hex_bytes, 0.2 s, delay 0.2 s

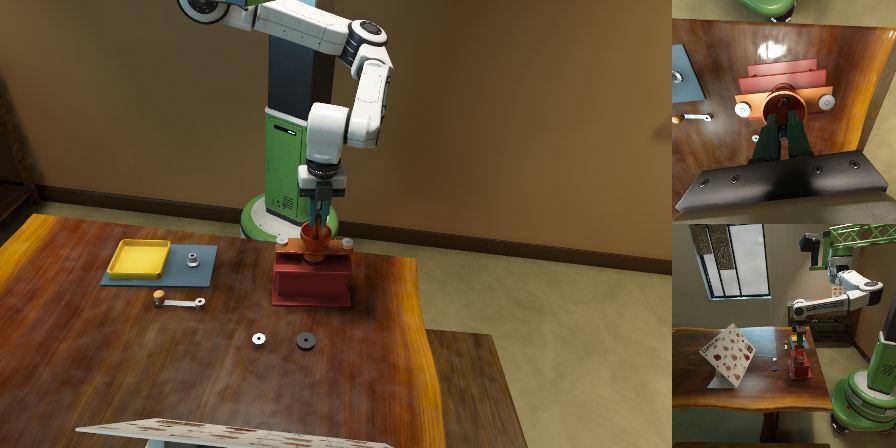R 22 585 769, 0 100 0, 99 0 16, 15. Base. Camera 800, 7 61 79, 99 -11 0

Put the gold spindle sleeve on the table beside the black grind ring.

800801664800800800DF2800800800
